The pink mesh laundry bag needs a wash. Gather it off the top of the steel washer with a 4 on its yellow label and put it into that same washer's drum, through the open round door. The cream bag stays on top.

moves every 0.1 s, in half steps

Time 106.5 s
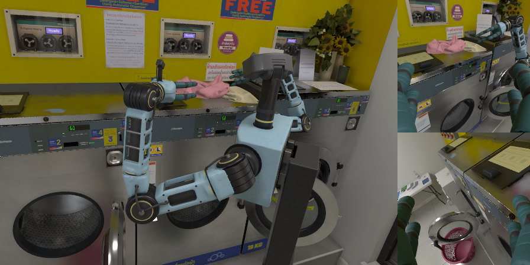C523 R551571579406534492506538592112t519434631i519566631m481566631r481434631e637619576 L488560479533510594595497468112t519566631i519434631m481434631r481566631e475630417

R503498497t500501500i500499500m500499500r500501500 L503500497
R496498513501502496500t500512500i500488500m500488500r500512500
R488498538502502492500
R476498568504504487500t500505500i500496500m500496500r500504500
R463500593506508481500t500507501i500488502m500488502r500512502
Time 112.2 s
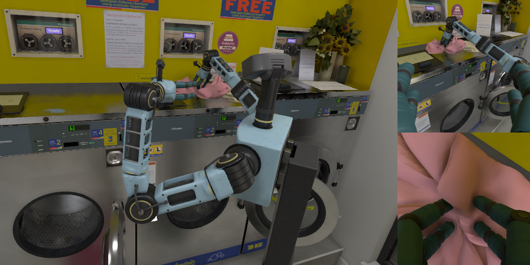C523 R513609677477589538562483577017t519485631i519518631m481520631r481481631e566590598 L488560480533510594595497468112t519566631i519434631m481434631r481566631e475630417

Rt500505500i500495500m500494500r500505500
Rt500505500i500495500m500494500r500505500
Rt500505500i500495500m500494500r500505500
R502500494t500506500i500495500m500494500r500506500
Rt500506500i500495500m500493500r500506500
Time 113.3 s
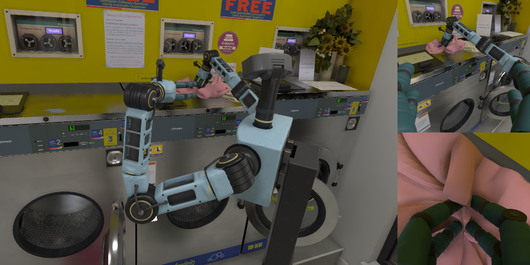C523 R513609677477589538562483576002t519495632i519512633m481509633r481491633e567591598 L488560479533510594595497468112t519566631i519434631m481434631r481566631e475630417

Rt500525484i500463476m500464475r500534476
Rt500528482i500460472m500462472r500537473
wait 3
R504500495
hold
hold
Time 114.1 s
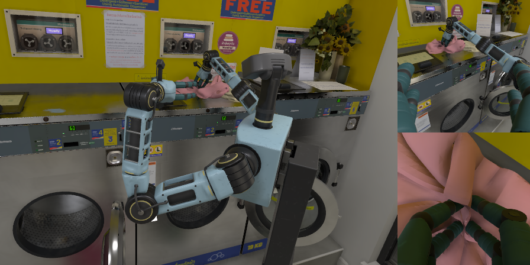C523 R513609677477589539562483576001t519495632i519512632m481509632r481492632e567591599 L488560480533510594595497468112t519566631i519434631m481434631r481566631e475630417

hold
R502472492501498504500
R502444488503496511500
R502410482505494518500
R502390473507492523500
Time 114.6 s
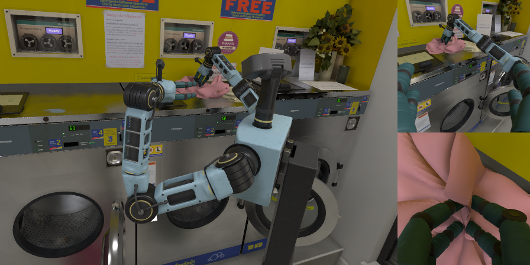C523 R513601676471587539562486578001t518495632i519512632m481509632r481492632e568588598 L488560480533510594595497468112t519566631i519434631m481434631r481566631e475630417

R502378467507492523500
R502378461507492523500
R502380456506490525500
R501380452506490525500
R501382446506490525500
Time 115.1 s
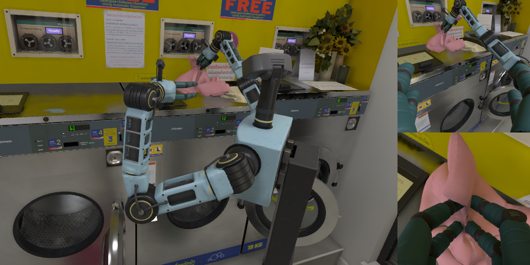C523 R512574668452578541558493581001t518495632i519512632m481509632r481492632e571580596 L488560480533510594595497468112t519566631i519434631m481434631r481566631e475630417

R502384442506490525500
R502388437508490526500
R503390434508488526500
R503394427506488527500
R502396423506486527500
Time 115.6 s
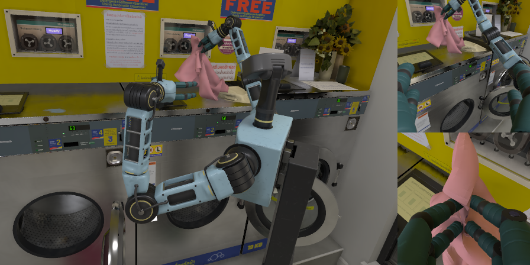C523 R512548654434564540552500586001t518495632i519512632m481508632r481492632e574574594 L488560480533510594595497468112t519566631i519434631m481434631r481566631e475630417

R505404415506484527500
R505414407505480529500
R507436395503476528500
R508458387501472528500
R509484381498470527500
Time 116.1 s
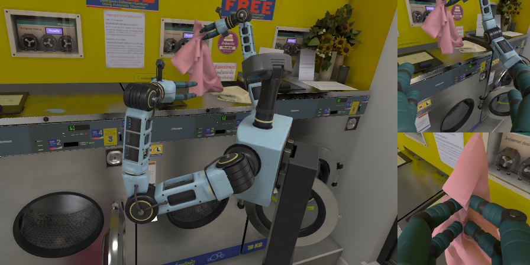C523 R512530632417546531537506593000t518495632i519512632m481508632r481492632e578576595 L488560479533510594595497468112t519566631i519434631m481434631r481566631e475630417

R508504379496468524500
R508520379494468519500
R507528376493468515500
R507536376492468510500
R507540376493470508500
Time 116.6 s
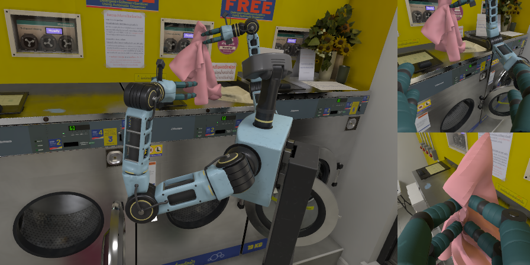C523 R514534605406533510515513598000t518495632i519511632m481508632r481492632e588588600 L489560480533511594595497467112t519566631i519434631m481434631r481566631e475630417

R504546377492472506500
R503552381492472504500
R501562387491474501500
R499570392491474501500 L501500496
R497578400491476501500m500465474
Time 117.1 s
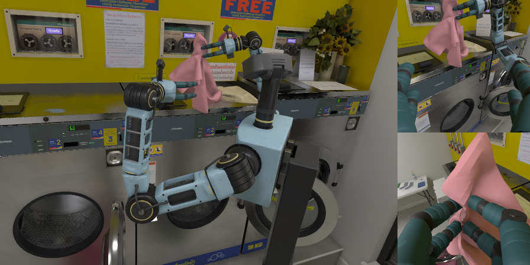C523 R514546579405529490495518598000t518495632i519511632m481506631r481490633e600596600 L488560480533511594595497468112t519566631i519434631m481434631r481566631e475630417

R498578409491478501500r500538472
R501570427492482499500
R503554446492486499500
R502532469m500466475
hold
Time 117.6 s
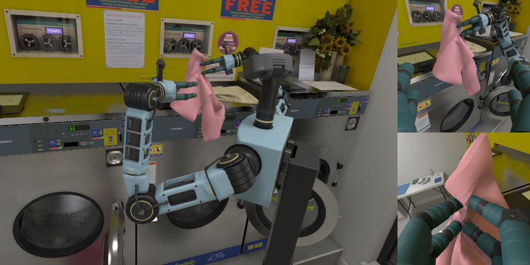C523 R514560563406527478484523596000t518494632i519511632m481506630r481490633e615599595 L489560479533510594595497467112t519566631i519434631m481434631r481566631e475630417

hold
R501500498
hold
hold
hold
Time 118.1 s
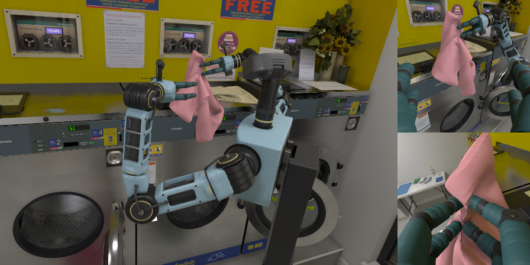C523 R514561563407528477483524596000t518494632i519511632m481506630r481490633e616599595 L488560480533510594595497468112t519566631i519434631m481434631r481566631e475630417

hold
R503498499
hold
hold
R503498497
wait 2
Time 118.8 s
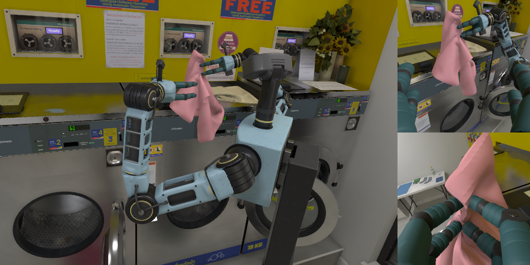C523 R514560563407528477483524596000t518494632i519511632m481506630r481490633e616599595 L488560479533510594595497468112t519566631i519434631m481434631r481566631e475630417

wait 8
R498500499
R493500502499502502500
R488502504499504502500
R483504507497506503500
R476506509497506503500e501494498
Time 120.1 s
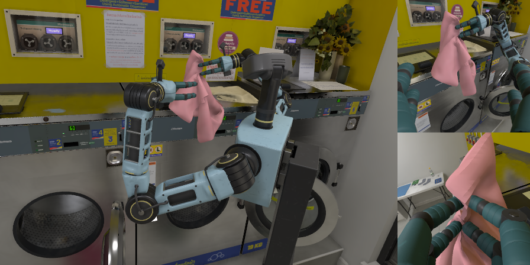C523 R511561564406527479485524596000t518494632i519511632m481506630r481490633e615599595 L488560480533510594595497468112t519566631i519434631m481434631r481566631e475630417

R471508512496508505500e498492499
R467510512496508505500e498490499
R464512513496508505500e494490500
R460516512496508505500e496488501
R458518512494506506500e494488500
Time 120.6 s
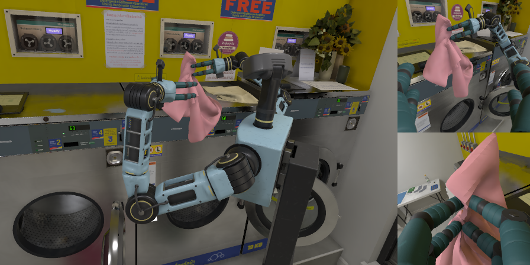C523 R503564568404523483490527596000t518494632i519511632m481506630r481490633e614597595 L488560479533510594595497468112t519566631i519434631m481434631r481566631e475630417

R455520508493506508500e491488501
R454524506493504508500e491490503
R451528501495502509500e488488504
R453532497495500509500e484490505
R454536491493498508500e479496508
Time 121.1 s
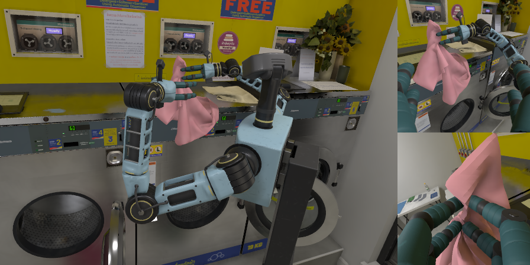C523 R492570570403517485491531595000t518494632i519511632m481505630r481490633e612594596 L488560480533510594595497468112t519566631i519434631m481434631r481566631e475630417

R458538486493496508500e479498508
R461538483493494508500e479498508
R465542478493490508500e479500508
R468544470492488510500e479500508
R471544465493486508500e480502508
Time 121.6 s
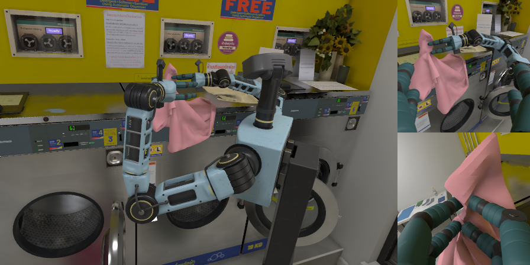C523 R482579566403509479483536592000t518494633i519511632m481505630r481489633e607594598 L489560480532511594595497468112t519566631i519434631m481434631r481566631e475630417

R476544463493486508500e479504508
R483544463492484506500e479510508
R486544460492484506500e480510508
R490540461492484506500e481508506
R495536463494484506500i500462474m500468477e485506506
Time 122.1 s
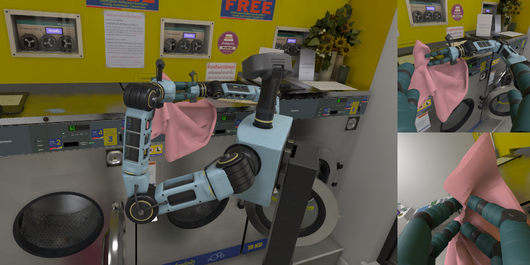C523 R478588558406503467471539587000t518494633i519511632m481503629r481489633e602596600 L488560479532510594595497468112t519566631i519434631m481434631r481566631e475630417

R500534466494484504500e485512506
R504528470495486503500
R505526472495488503500
R504528470495486503500
R505530466495486503500e486504504
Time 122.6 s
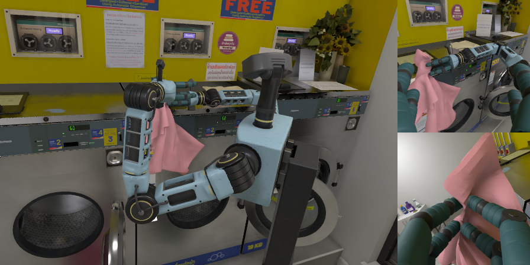C523 R478595551410499457461542582000t518494633i519511632m481503629r481489633e600598600 L488560479533510594595497468112t519566631i519434631m481434631r481566631e475630417

R506526468497486503500e488510504
R507520477497490503500e491506501
R507510485e493504502
R505504491
R504502495500498500500
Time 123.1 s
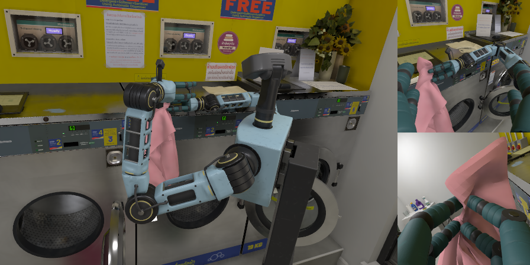C523 R479599547413496451455543578000t518494633i519510632m481503629r481489633e599600601 L488560479533510594595497468112t519566631i519434631m481434631r481566631e475630417

hold
R501498498
hold
hold
R503500499
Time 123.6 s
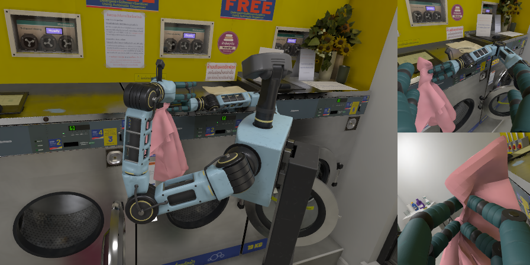C523 R479600547413496451454543578000t518494633i519510631m481503629r481489633e598599601 L488560479533510594595497468112t519566631i519434631m481434631r481566631e475630417

R506508502
R512526514499502502500
R524552531499506504500
R539584547498512508500
R558610555499520510500e572566473
